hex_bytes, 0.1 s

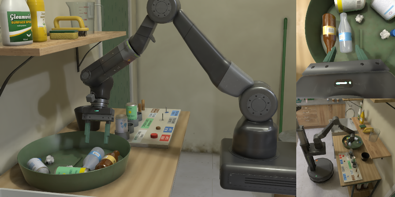R -195 451 1176, -6 91 -40, -99 0 16, 62. Base. Camera 538, 0 24 97, 100 1 0

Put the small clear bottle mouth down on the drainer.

7FA80F84381881080B70B800800800
